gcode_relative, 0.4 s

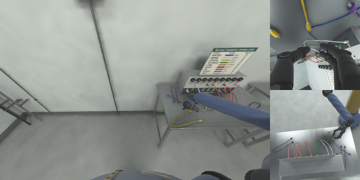R 721 -649 962, 41 -68 -60, 91 29 29, 29, tips 0 -26 176, 15 25 178, -15 25 178. Base. Camera 139 -11 1746, 73 -1 -68, -1 -100 -1

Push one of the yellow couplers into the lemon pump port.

G91 G1 X-2.3 Y5.8 Z-11.1 A0.6 B-0.2 C-2.1 S28.2
